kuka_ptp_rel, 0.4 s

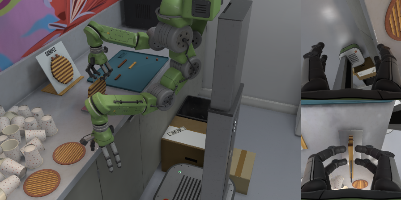R joints -37 19 63 29 122 145 -21, 501 119 138, 0 -1 -100, -100 0 0, 18, tips 19 -17 130, 18 17 131, -18 17 131, -18 -17 131. L joints 62 -25 66 73 117 152 -155, 251 518 42, 0 0 -100, 87 -50 0, 126, tips 18 74 147, 18 -74 147, -18 -74 147, -18 74 147. Torso joints 773. Base. Camera -308 1288 940, 34 -75 -56, -92 -40 -3

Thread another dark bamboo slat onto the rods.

R: PTP_REL {A1 7.70, A2 -10.78, A3 10.71, A4 1.15, A5 -1.99, A6 2.45, A7 -9.67}
L: PTP_REL {A1 -0.01, A2 0.19, A3 -0.11, A4 -0.13, A5 0.03, A6 -0.04, A7 0.04}
